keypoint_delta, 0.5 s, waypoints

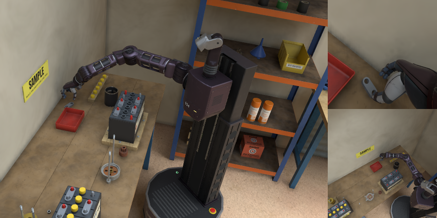R -391 1168 1590, 0 100 0, -98 0 21, 42, tips 12 12 104, 20 66 105, 5 67 105, -9 34 55, -18 33 50. Base. Camera 2011, 8 59 80, 99 -13 0

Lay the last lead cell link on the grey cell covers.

R498552497502500500493499501t500499500i500500500m500500500l500500500 B500500500
